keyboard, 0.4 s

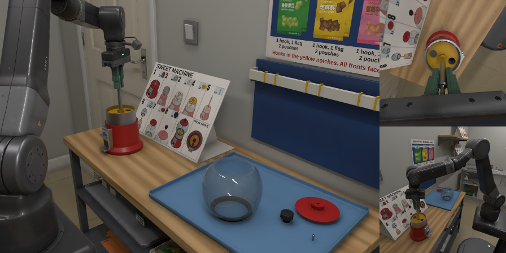R -250 320 1193, 0 100 0, -35 0 -94, 13. Base. Camera 560, 0 37 93, 100 0 0

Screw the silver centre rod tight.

> d1 w1 e46 x13
